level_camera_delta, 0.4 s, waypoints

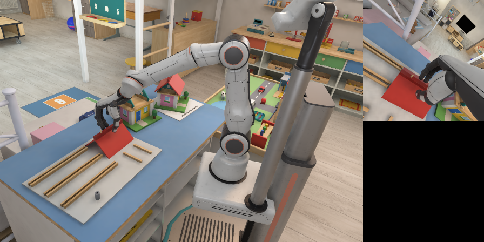R -273 716 1031, 1 100 0, -88 1 48, 36, tips 21 38 176, 34 95 178, 9 95 178, -14 57 94, -30 56 84. Base. Camera 819, 5 53 84, 100 -9 0

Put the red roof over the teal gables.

R500506500500500500499t500500500i499499500m500500500r500500501l500500500 B500500500
